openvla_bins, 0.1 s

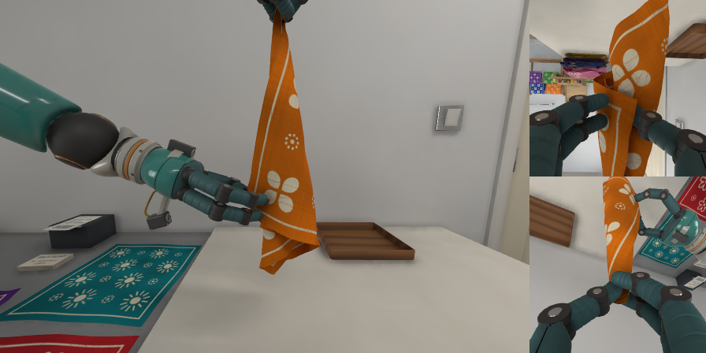R 25 -207 230, -13 80 58, -91 14 -40, 0, tips 0 -4 143, 12 2 144, -12 7 146. L -13 36 265, 93 35 7, -1 -16 99, 17, tips 0 17 144, 12 -17 145, -12 -18 145. Base. Head 0 8. Camera 1083, 0 -99 -14

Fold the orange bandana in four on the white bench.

128 128 128 128 128 128 0 128 128 128 128 128 128 128 128 128 128 128 128 128 128 128 0 128 128 128 128 128 128 128 129 128 128 128 128 128 128
